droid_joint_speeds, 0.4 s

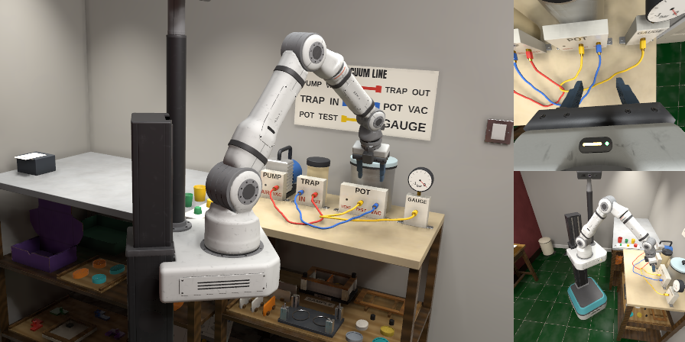R joints -29 28 100 16 33 -35, 581 325 191, 23 30 -93, 78 -62 -1, 62. Torso joints 549. Base. Camera -162 -1274 636, 21 95 -25, 98 -20 4

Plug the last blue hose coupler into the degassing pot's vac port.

done
